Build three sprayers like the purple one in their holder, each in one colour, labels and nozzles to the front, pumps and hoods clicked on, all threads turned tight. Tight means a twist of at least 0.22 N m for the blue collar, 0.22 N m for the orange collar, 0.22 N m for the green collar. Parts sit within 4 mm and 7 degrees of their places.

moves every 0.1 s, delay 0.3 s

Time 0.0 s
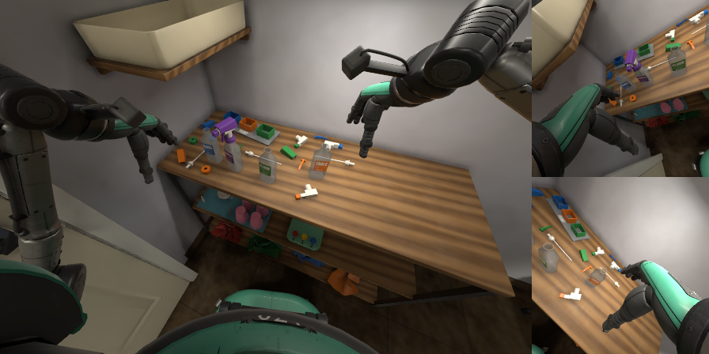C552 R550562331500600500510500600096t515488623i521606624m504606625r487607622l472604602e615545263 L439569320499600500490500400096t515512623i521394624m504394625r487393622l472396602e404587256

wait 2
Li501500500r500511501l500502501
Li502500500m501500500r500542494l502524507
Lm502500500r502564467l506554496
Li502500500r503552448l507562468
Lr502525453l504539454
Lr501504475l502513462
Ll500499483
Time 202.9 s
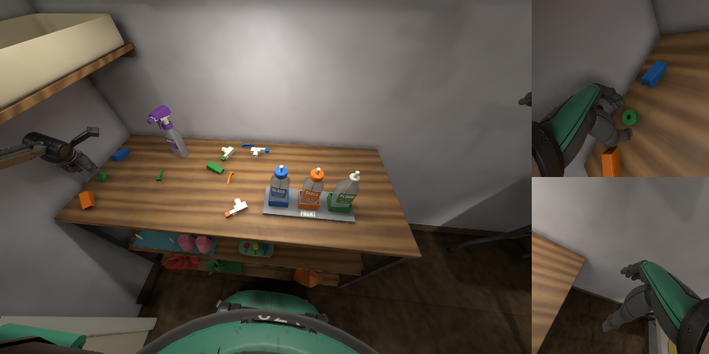C551 R635547328500600500527500596096t515488623i521606624m504606625r487607622l472604602e628529225 L337624358501600500582500443048t515485624i524422625m506422625r490460566l479461559e382542269

hold
hold
hold
L501500501
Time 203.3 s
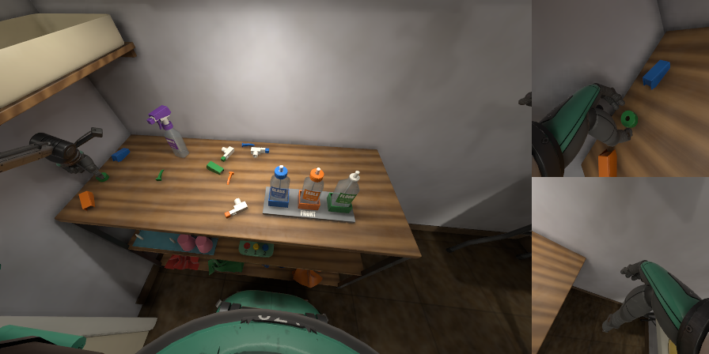C551 R635547328500600500527500596096t515488623i521606624m504606625r487607622l472604602e628529225 L337625358500600500583500444048t515485624i524422625m506422625r490460566l479461559e382543270

hold
hold
hold
L500506499
L500512499
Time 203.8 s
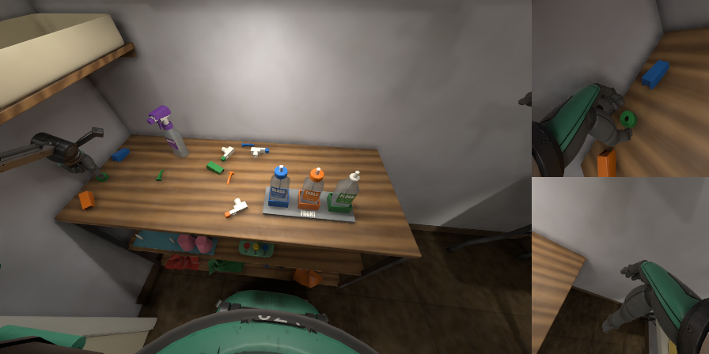C551 R635547328500600500527500596096t515488623i521606624m504606625r487607622l472604602e628529225 L337625359500600500582500443048t515485624i524422625m506422625r490460566l479461559e382543270

L500515500
L500513500500499500500
L501508500
hold
hold
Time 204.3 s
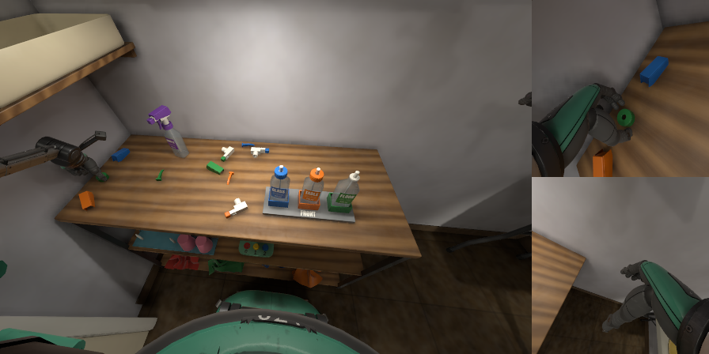C551 R635547328500600500527500596096t515488623i521606624m504606625r487607622l472604602e629529225 L337629359500600500583500444048t515485624i524422625m506422625r490460566l479461559e384545272

L500500500t500497500i500503500m500502500
Lt500494500i500505500m500504500
Li500505500
Lt500496500i500505500m500504500
Lt500496500i500505500m500504500
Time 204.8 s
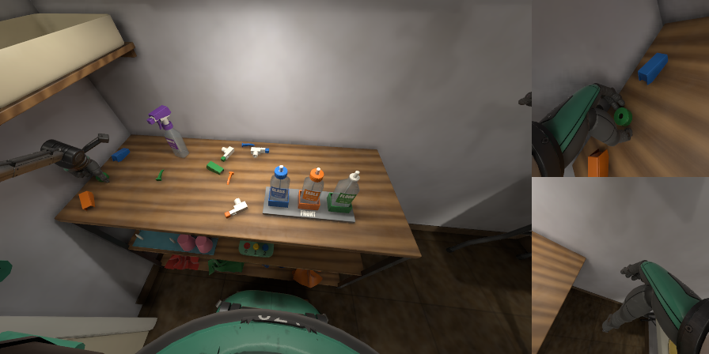C551 R635547328500600500527500596096t515488623i521606624m504606625r487607622l472604602e628529225 L337631358500600500583500444046t515484624i524423625m506423625r490460566l479461559e385546272

Li500505500m500504500
Lt500497500i500506500m500504500
Lt500496500i500506500m500504501
Lt500501500i500503500m500504500
